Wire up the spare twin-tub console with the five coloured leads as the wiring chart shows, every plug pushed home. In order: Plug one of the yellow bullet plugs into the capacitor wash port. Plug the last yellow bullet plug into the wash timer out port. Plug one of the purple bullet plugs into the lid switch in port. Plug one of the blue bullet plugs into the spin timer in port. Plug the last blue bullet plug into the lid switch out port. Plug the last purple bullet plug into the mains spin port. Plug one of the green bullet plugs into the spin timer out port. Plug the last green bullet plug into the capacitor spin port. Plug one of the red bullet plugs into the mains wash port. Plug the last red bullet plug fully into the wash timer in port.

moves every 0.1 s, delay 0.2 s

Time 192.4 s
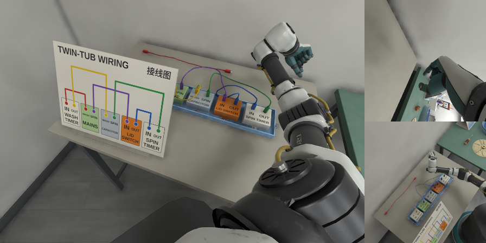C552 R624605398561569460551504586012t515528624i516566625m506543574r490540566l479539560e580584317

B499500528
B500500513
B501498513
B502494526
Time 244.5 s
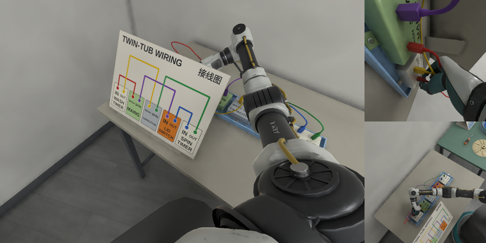C552 R517621408435562545443500418004t515532624i516558625m506543574r490540566l478539559e557584330

Rm500500497r500500497l501500497
Rt501512496m500500497r500500497
Rm500500497r500500497l500500498
Rm500500497r500500497l500500498
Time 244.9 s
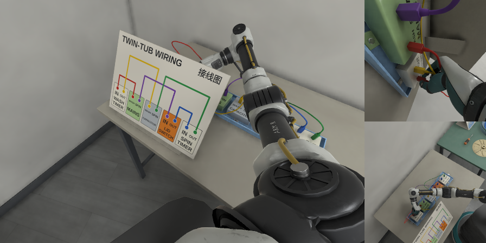C552 R517621408435562545443500418001t515534624i516557625m506544569r490540561l479539555e557584329

hold
Rm500500497r500501497l500501498
R500498497501500501500t502522492i504479491m500500497r499501499
R501499497502500501500t504534484i506468482r499501499
R501500498t504536482i507466480m500501498r500501499l500501499
R501501498t505536482
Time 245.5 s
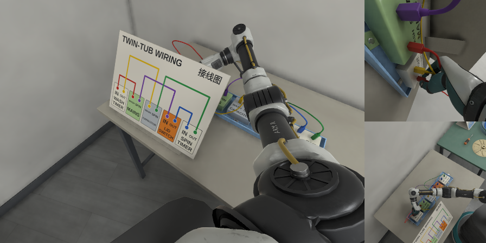C552 R517621408435561545443500418001t515535624i516557625m507544565r490541558l479540553e558585329

R501502499r500501499l500501499
R501503499i507465480m500500499r499501499
R501504499
R501506500
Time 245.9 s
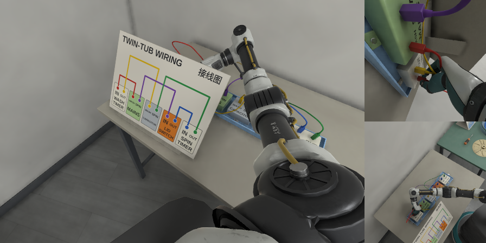C552 R517621409434560546443501418000t515536624i516557625m507545564r490542557l478542552e557584330

R500507500500503500500
R500507499500508500500
R500507499500512499500
R499507499500513499500
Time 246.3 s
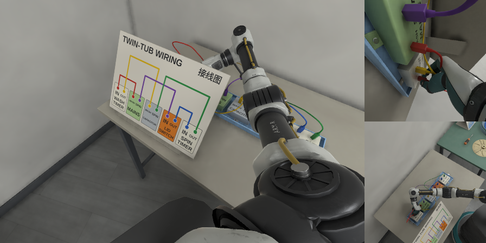C552 R517622409435560547441500419000t514537624i516558625m507545563r490542556l478542551e560586328

R499507500500507499500
R501507501500498500500
R502507503500492499500t507536482i508464479r500501499
R502507503500489499500
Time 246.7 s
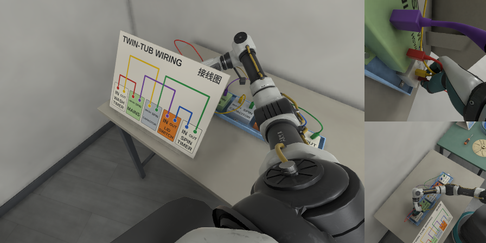C552 R517622409441560555432501426000t513536624i516557625m507545563r490542556l478542551e565589325

R501507502499491499500
R500507501499495499500
hold
hold
